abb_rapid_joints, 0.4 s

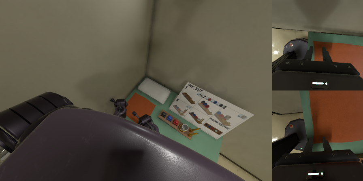R joints -7 6 -52 87 -3 -70 -24, 272 63 27, 5 13 -99, 98 -20 3, 32. L joints -24 -3 -4 99 34 -69 48, 309 260 26, 5 13 -99, 98 -20 2, 32. Torso joints 886. Base. Camera 115 30 822, 47 22 -85, 42 -91 0
T_ROB_R: MoveAbsJ [-6.6,6.2,-51.5,87.1,-2.7,-70.2,-24.0], vmax, fine, tool0;
T_ROB_R: g_MoveTo 31.9;
T_ROB_L: MoveAbsJ [-24.1,-2.5,-3.6,99.0,34.1,-69.0,48.0], vmax, fine, tool0;
T_ROB_L: g_MoveTo 31.8;
Set_torso [886.0];
Set_base [0.0,0.0,0.0];

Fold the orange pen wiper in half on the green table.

T_ROB_R: MoveAbsJ [-6.0,5.6,-51.5,84.0,-2.8,-67.9,-24.1], vmax, fine, tool0;
T_ROB_L: MoveAbsJ [-23.3,-4.7,-1.0,96.2,31.2,-66.7,48.2], vmax, fine, tool0;
Set_base [-0.2,0.0,0.0];
